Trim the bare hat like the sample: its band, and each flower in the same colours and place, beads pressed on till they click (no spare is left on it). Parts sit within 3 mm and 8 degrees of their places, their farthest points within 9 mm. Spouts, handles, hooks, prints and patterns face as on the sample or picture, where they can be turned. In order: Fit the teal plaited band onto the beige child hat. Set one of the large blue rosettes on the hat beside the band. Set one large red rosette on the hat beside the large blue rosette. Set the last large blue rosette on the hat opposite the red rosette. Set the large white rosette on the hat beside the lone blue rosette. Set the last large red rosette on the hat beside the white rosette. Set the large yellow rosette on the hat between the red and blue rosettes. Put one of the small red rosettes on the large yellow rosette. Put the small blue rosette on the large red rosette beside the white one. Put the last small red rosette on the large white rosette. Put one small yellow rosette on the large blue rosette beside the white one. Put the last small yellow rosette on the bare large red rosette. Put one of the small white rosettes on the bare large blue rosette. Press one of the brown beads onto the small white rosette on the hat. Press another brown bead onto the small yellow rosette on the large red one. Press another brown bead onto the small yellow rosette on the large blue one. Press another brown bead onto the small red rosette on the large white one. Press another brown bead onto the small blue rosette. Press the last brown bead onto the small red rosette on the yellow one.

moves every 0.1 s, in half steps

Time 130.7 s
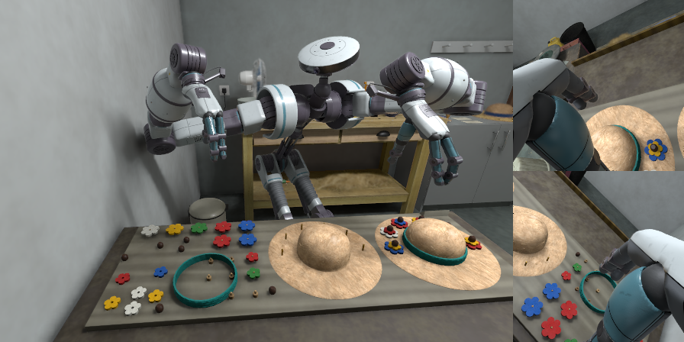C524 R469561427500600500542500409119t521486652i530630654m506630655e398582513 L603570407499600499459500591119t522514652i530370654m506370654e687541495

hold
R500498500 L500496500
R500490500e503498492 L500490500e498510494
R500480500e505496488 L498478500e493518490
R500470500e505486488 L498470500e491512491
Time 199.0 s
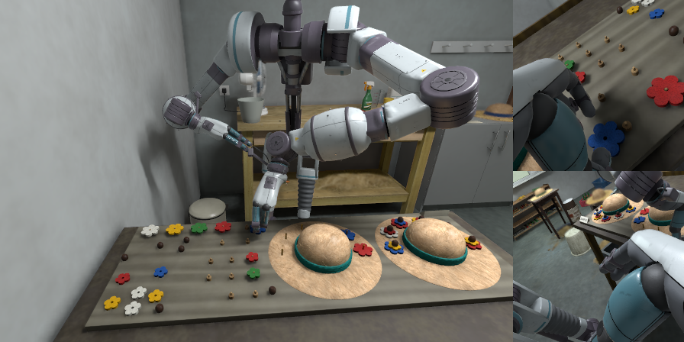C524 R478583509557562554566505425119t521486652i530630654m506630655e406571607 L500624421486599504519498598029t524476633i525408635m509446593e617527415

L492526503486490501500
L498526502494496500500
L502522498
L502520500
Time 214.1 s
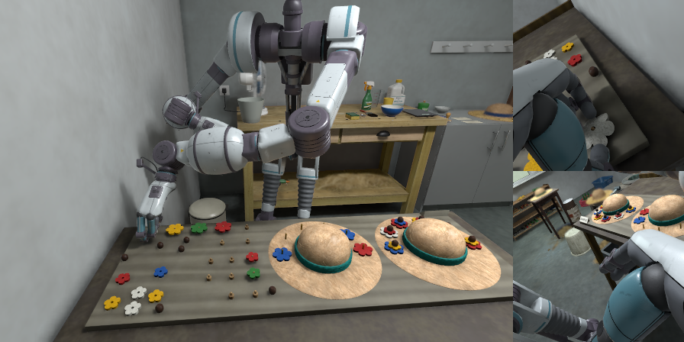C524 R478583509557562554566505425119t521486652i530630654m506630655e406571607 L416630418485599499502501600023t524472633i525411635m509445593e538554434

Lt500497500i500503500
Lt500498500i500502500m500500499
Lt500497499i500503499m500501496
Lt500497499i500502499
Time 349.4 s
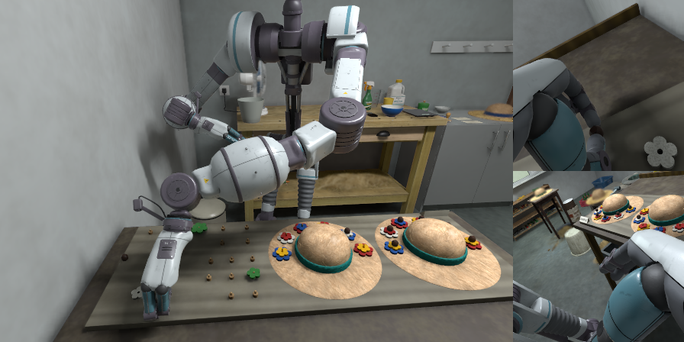C524 R478583509557562554566505425119t521486652i530630654m506630655e406571607 L446626349486599495492504600002t524459632i527428635m509445586e556546422

L504412500t502488495m500500496e524456474
L527410508e550460470
L560426522m500500496e584472470
L591454532e610486474
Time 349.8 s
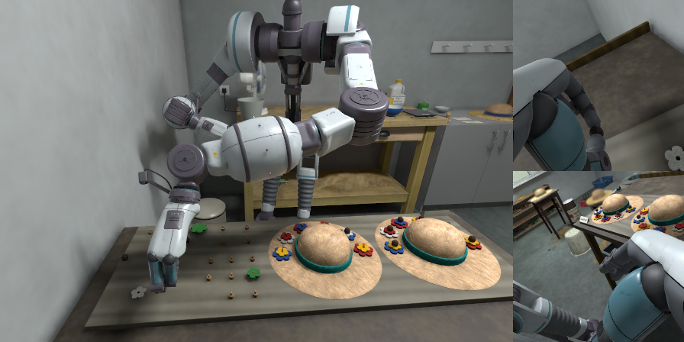C524 R478583509557562554566505425119t521486652i530630654m506630655e407571607 L453609352486599494491505600002t524459632i527428635m509445581e566538417

L605468534e619492481
L611486536m500499498e622498491
L613496538e618500499
L611502538e617500506
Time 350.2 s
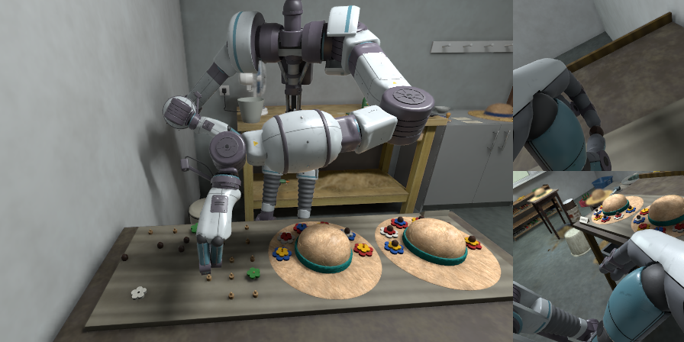C524 R478583509557562554565505425119t521486652i530630654m506630655e407571607 L472606358486599494491505599002t524459632i527428635m509445579e591537414

L611502538e613496512
L613504540e611496516
L613500538e612492520
L613504540e610490524
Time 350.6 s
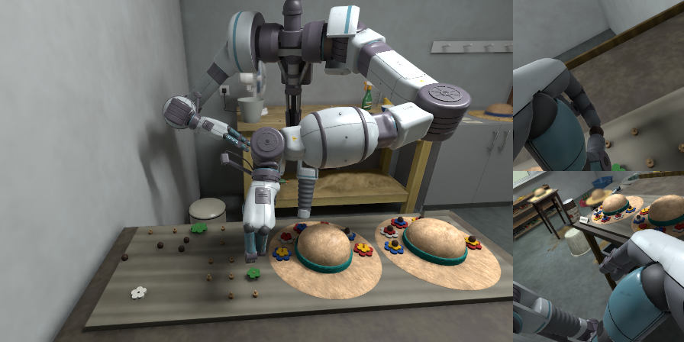C524 R478583509557562554565505425119t521486652i530630654m506630655e407571607 L498606367486599494491505599002t524459632i527428635m509444579e614536418

L611504540e608488530
L611502538e607484536
L613502538e605482540
L613502538e604478545
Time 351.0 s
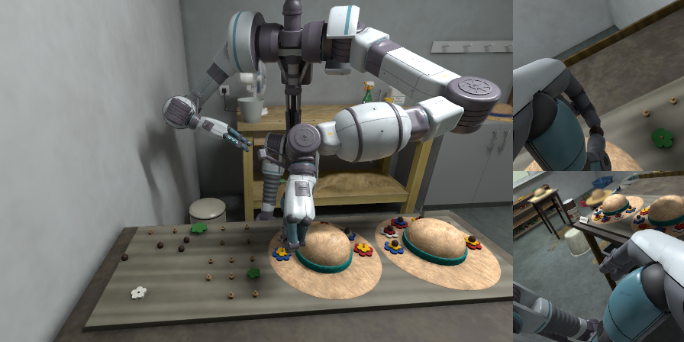C524 R478583509557562554565505425119t521486652i530630654m506630655e407571607 L517605374486599493491505599002t524459632i527428635m509444579e636533425

L611504540e602476549
L611502538e600472553
L611500538e596470557
L611500538e595466563
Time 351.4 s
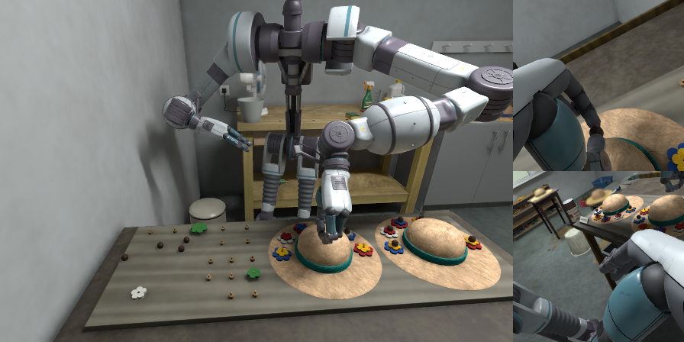C524 R478583509557562554566505425119t521486652i530630654m506630655e406571607 L543606382486599494492505600002t524459632i527428635m509444579e657528436

L609500538e591462568
L609506538e585460570
L607514538
L603532535
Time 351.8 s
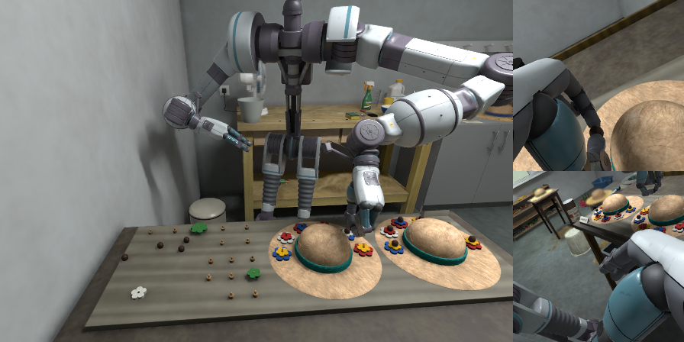C524 R478583509557562554566505425119t521486652i530630654m506630655e406571607 L565608390486599494492505600002t524459632i527428635m509444579e675520450

L594548529
L570566523
L541570513
L516552505
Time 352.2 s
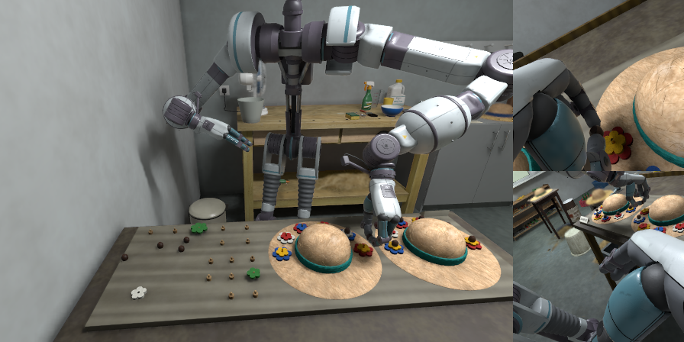C524 R478583510557562554566505425119t521486652i530630654m506630655e406571607 L577619394486599494492505600002t524459632i527428635m509444579e682519460

L506524500
hold
hold
L490498503
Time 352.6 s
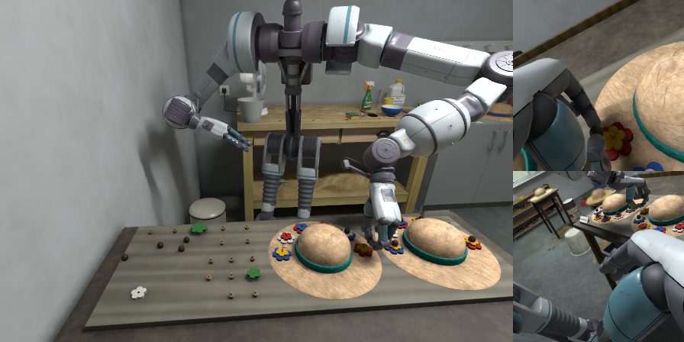C524 R478583509557562554566505425119t521486652i530630654m506630655e406571607 L578622394487599494492505600002t524459632i527428635m509444579e682520460

L482500503
L480504503
L486508501
L494508500e491502491
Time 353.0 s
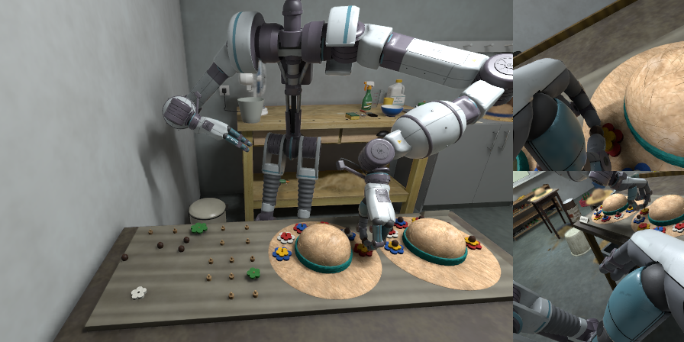C524 R478583509557562554566505425119t521486652i530630654m506630655e406571607 L574622395487599494492505600002t524459632i527428635m509444579e680522458

L498508500
L500506498
L500508500
L500508500
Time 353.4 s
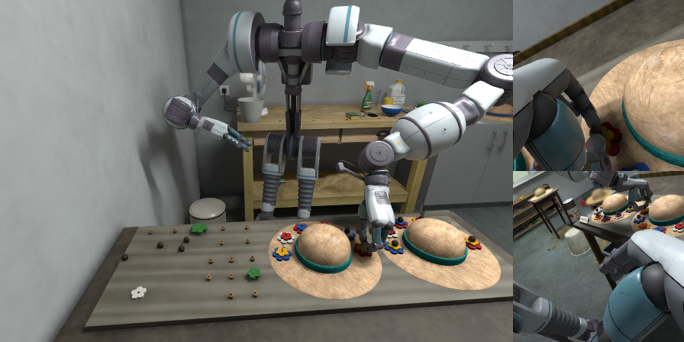C524 R478583509557562554566505425119t521486652i530630654m506630655e406571607 L574624395487599494492505600002t524459632i527428635m509444579e680522457

L500506500
L500504500
hold
hold
L500506500
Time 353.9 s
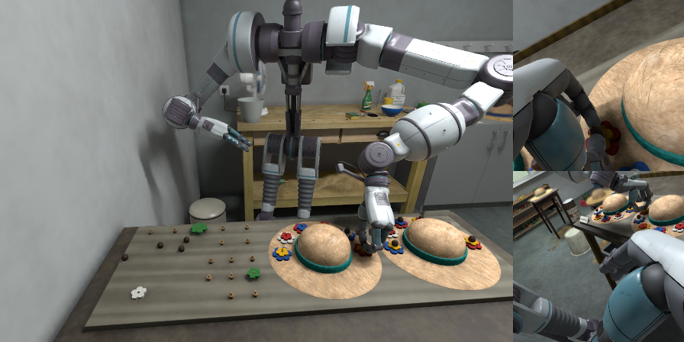C524 R478583509557562554566505425119t521486652i530630654m506630655e406571607 L574625395487599494492505600002t524459632i527428635m509444579e679522457

L500512500
L500518500
L502520500t503488496i502513494
L502526500
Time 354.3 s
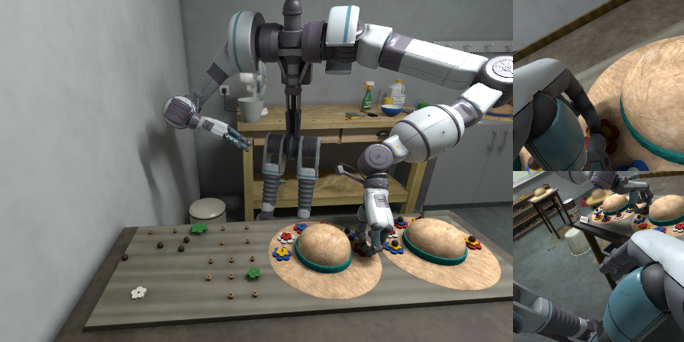C524 R478583510557562554566505425119t521486652i530630654m506630655e406571607 L574626395486599494492505600003t524459632i527428634m509444579e679523457

L502528500
L500528500t501488496
L500526500
L502516500
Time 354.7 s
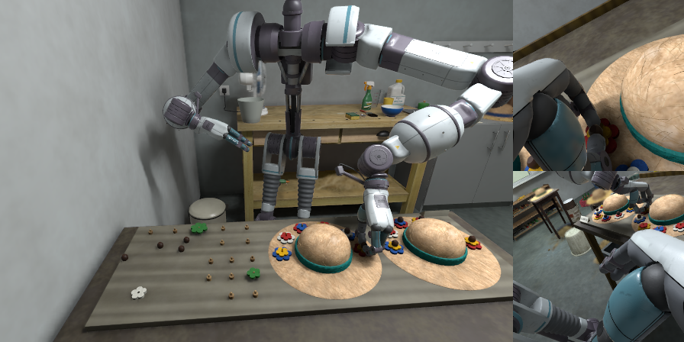C524 R478583510557562554566505425119t521486652i530630654m506630655e407571607 L574627395486599494492505600003t524459631i527428634m509444579e679523457

L502504500
L500498500
L500494500
L500494500
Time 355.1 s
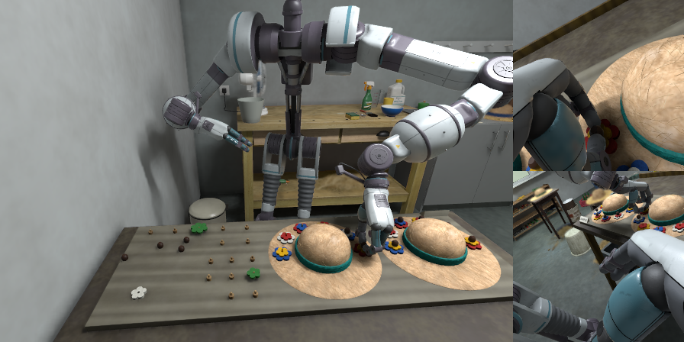C524 R478583509557562554566505425119t521486652i530630654m506630655e406571607 L574626395487599494492505600002t524459632i527428635m509444579e679523457

hold
hold
hold
Lt502490496i502510495
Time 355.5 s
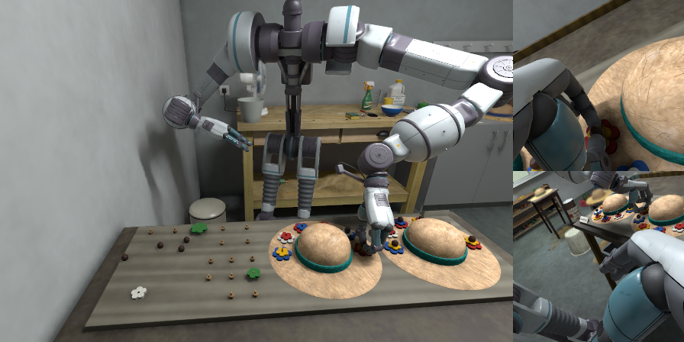C524 R478583509557562554566505425119t521486652i530630654m506630655e406571607 L574625395487599494492505600002t524459632i527428635m509444579e679523457

Lt501497499i501503499
Lt500501500i500499500
hold
Lt500501500
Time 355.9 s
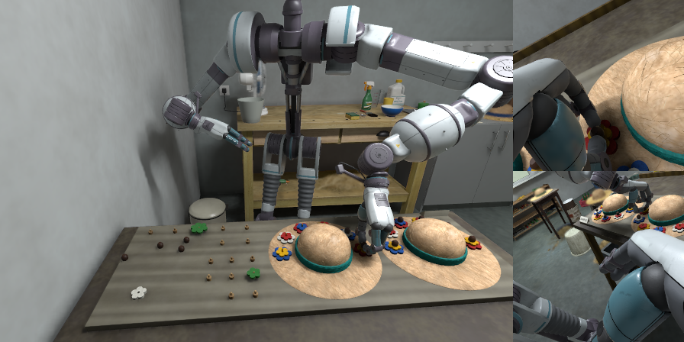C524 R478583509557562554566505425119t521486652i530630654m506630655e406571607 L574625395487599494492505600005t524461633i527427636m509444579e679523457

Li500499500
Lt500503499i499497499
Lt500507501i499491499m500501504
Lt500507500m500500507
Lt500503501m500500507
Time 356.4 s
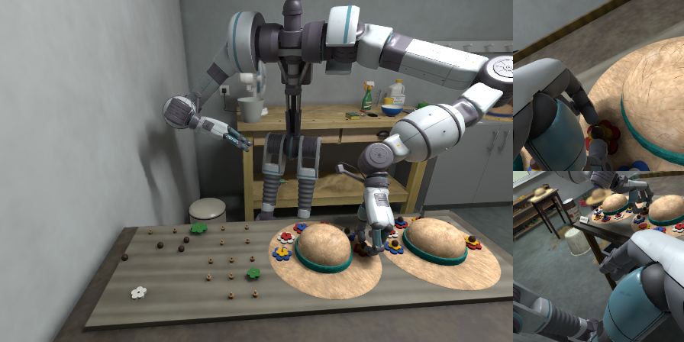C524 R478583509557562554566505425119t521486652i530630654m506630655e406571607 L574625395487599494492505600014t524467633i526419635m509445582e679523457

L500498500t501499500i500499500m500500508
L500480500t500498500m500500507
L498458502m500501506
L494430502t500499500
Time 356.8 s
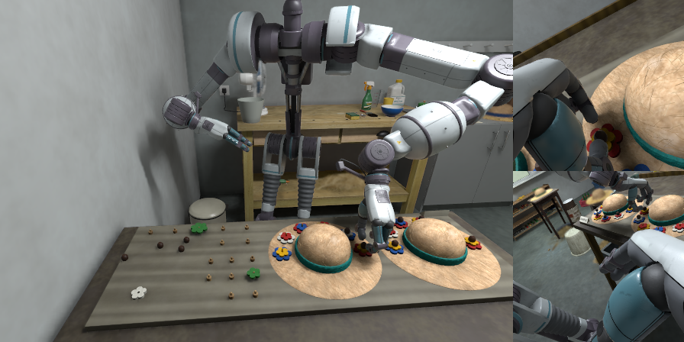C524 R478583509557562554566505425119t521486652i530630654m506630655e406571607 L574621395487599494492505600014t524466633i526418635m509445591e680521458

L482418503e506468498
L448426504
L410450505
L388478506
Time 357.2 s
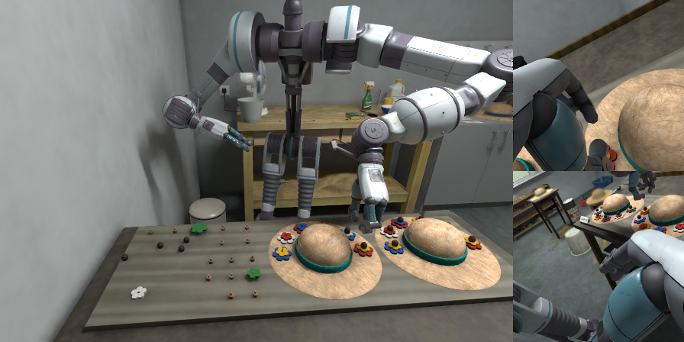C524 R478583510557562554566505425119t521486652i530630654m506630655e407571607 L565607396486599494492505600013t524465633i526418635m509446592e677519454

L382488503502502498500e418546424
L382496505e408546424
L382498507500502500500e405546431
L382500509e401548437
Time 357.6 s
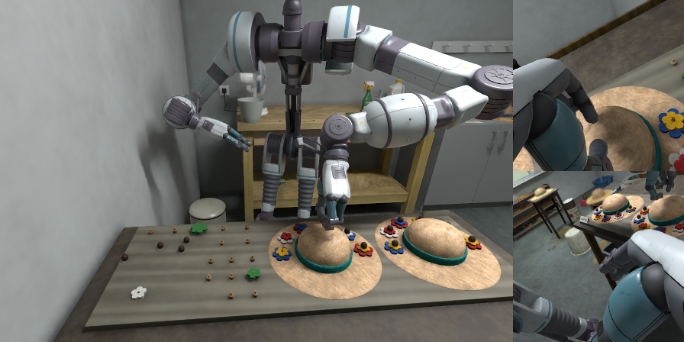C524 R478583509557562554566505425119t521486652i530630654m506630655e406571607 L541606396487599495493504600013t524465633i526418635m509446593e660529439

L384502506e395544441
L384502506e392540448
L384500506500502500500e390538454
L382500507e389536458
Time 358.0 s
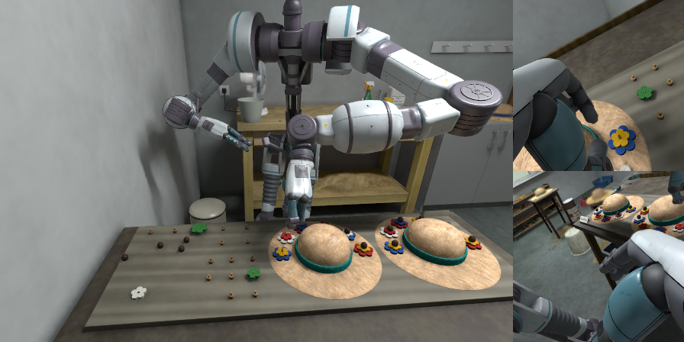C524 R478583509557562554566505425119t521486652i530630654m506630655e406571607 L520606398486599495493504600013t524465633i526418635m509446593e638537428

L382502507e385532462
L382498505498502500500e383526468
L384500506e384522474
L384502508e384522480
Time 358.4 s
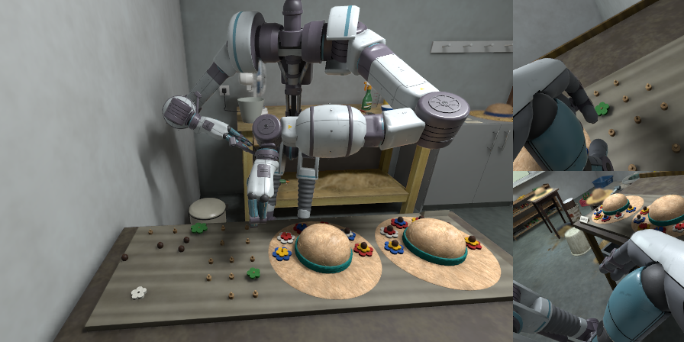C524 R478583509557562554566505425119t521486652i530630654m506630655e406571606 L493606399487599495494504600013t524465633i526418635m509446593e615543421

L384500506e385518486
L384500506e385516490
L384500506e385512494
L382502507500502500500e386510500
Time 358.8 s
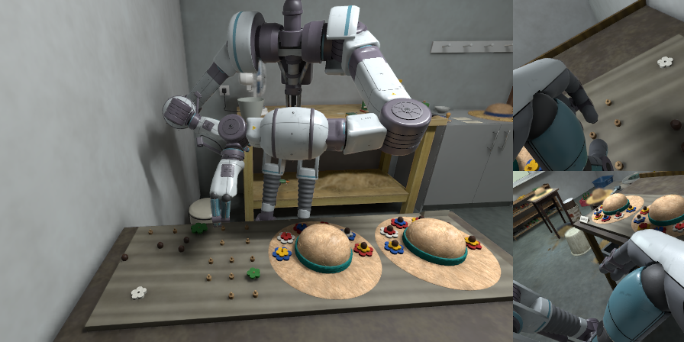C524 R478583509557562554566505425119t521486652i530630654m506630655e406571607 L469606401487599496494503600013t524465633i526418635m509446593e591546418

L382500505e388506506
L384510506498502502500e389508512
L388526508e393512520
L400546505e404520527
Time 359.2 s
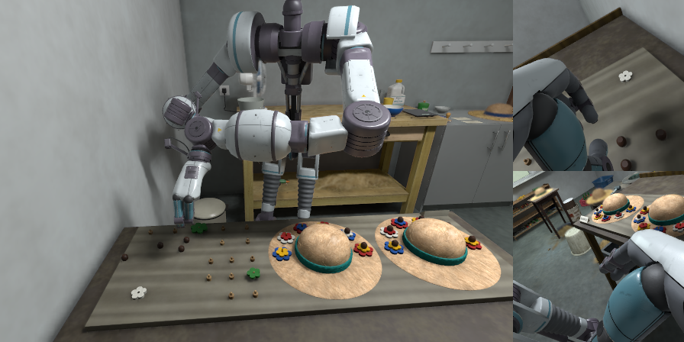C524 R478583509557562554566505425119t521486652i530630654m506630655e406571607 L449607402487599496495503600013t524465633i526418635m509446593e567548421

L414562502e416524532
L444580504e444532532
L470576502498502502500e470530526
L492548499
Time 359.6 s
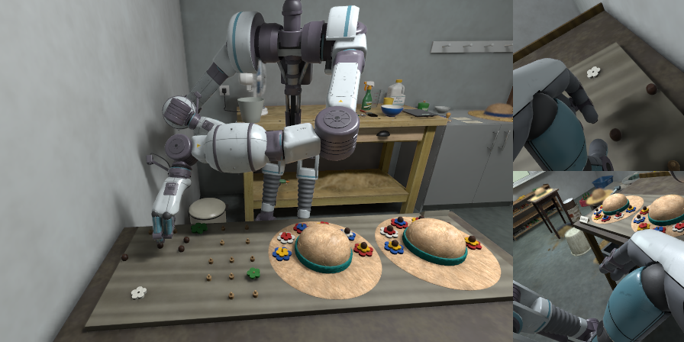C524 R478583509557562554566505425119t521486652i530630654m506630655e406571607 L432622403487599496496503600013t524465633i526418635m509446593e554553427

L502520498
L504502498
hold
hold
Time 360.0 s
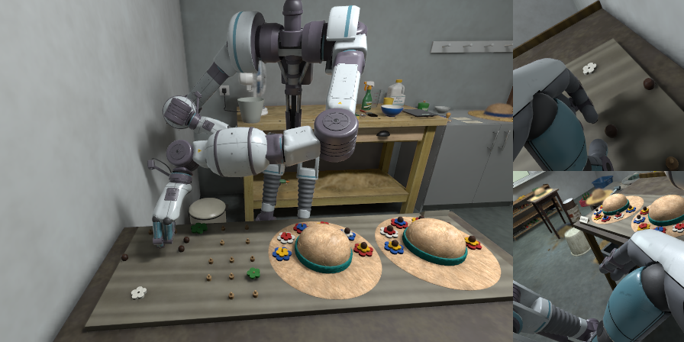C524 R478583509557562554566505425119t521486652i530630654m506630655e406571607 L432624403486599496496504600013t524465633i526418635m509446593e554554427

hold
L492502497
L483502493
L479504491
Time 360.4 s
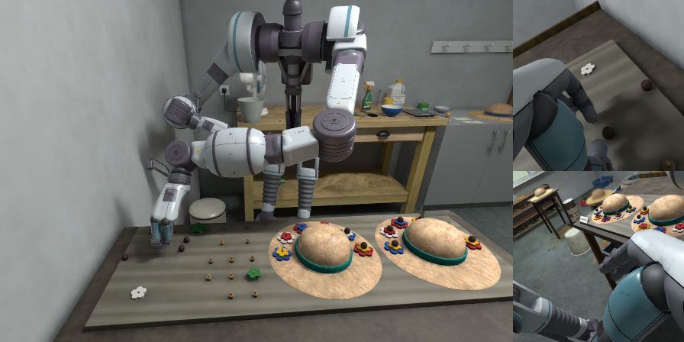C524 R478583509557562554566505425119t521486652i530630654m506630655e406571607 L431625402486599496496504600013t524465633i526418635m509446593e553554428

L483508493
L492514497
L498520500
L502522500
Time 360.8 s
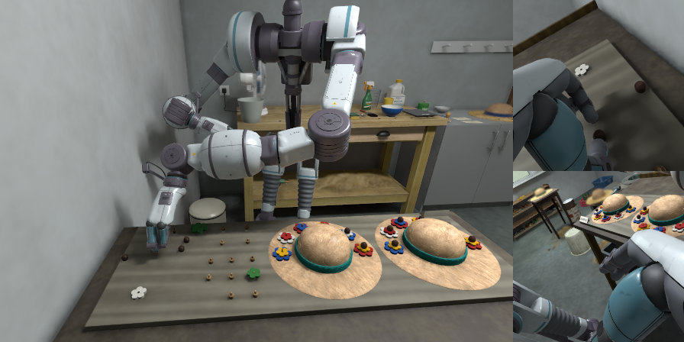C524 R478583509557562554566505425119t521486652i530630654m506630655e406571607 L429627401486599496496504600013t524465633i526418635m509446593e550555429

L500520500
L500512498
hold
hold
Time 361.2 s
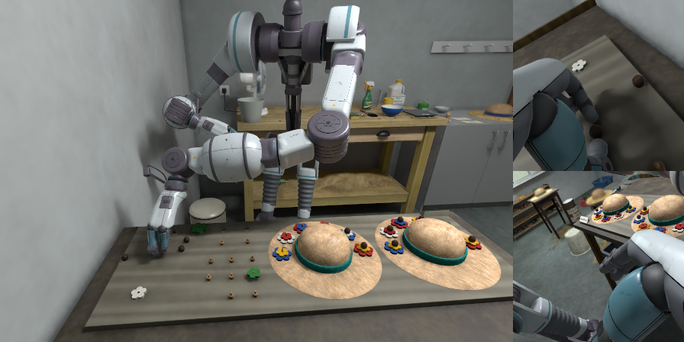C524 R478583509557562554566505425119t521486652i530630654m506630655e406571607 L429630401486599496496504600013t524465633i526418635m509446593e550556430

Lt500497500i500503500
Lt500496500i500504500
Li500504500
Lt500497500i500504500
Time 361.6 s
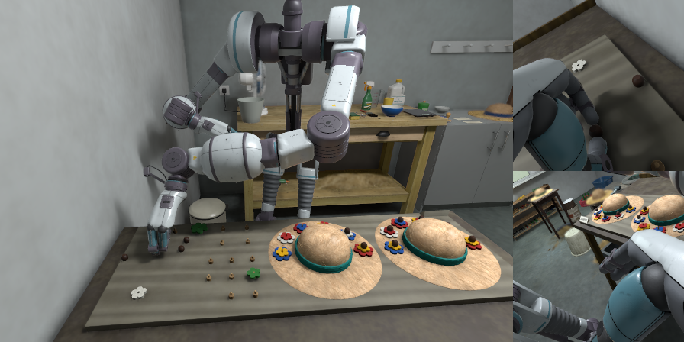C524 R478583509557562554566505425119t521486652i530630654m506630655e406571607 L429630401486599496496504600008t524463633i526422635m509446593e550556430

Li500504500
Lt500498500i500505500
Lt500497500i500505500
Lt500496500i501505500
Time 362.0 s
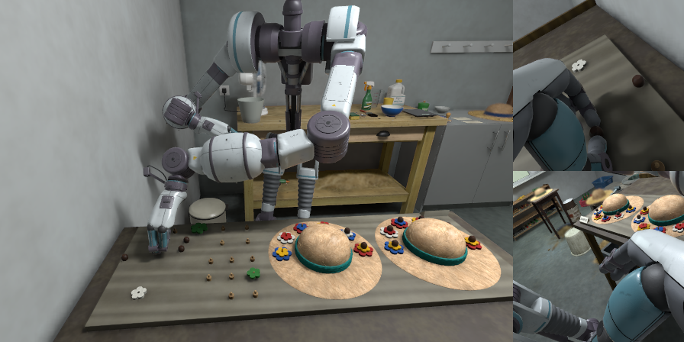C524 R478583509557562554566505425119t521486652i530630654m506630655e406571607 L429630401486599496496504600004t524461633i527427635m509446593e550556430

Lt500499499i500502499
Lt501494497i501506496m500500497
Lt502489495i502510494m500501496
Lt502487495i502511494
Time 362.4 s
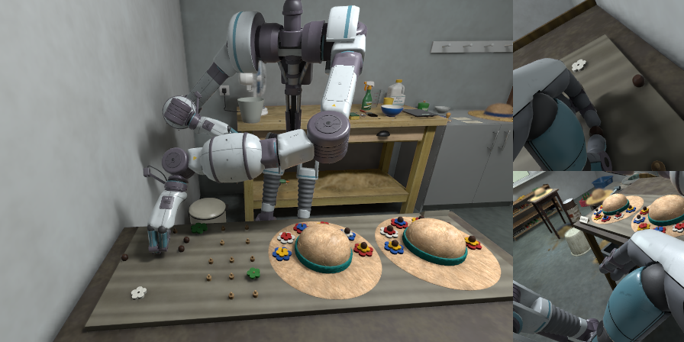C524 R478583509557562554566505425119t521486652i530630654m506630655e406571607 L429630401486599496496504600002t524460632i527429634m509446589e550556430

Lt501486495i502512495m500500496
Lm500500496
L500490500t501488495i502511495m500500496
L500474500t501493497i501507496m500500496e501484490
